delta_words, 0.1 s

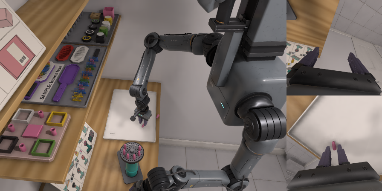R 46 1131 991, 6 99 11, -86 -1 51, 24. L -10 971 398, -46 88 -12, 13 -6 -99, 94. Base. Camera 1175, 3 67 74, 100 -4 0

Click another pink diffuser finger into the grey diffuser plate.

R left 1 down 3 cw 1 L right 0 B500500500
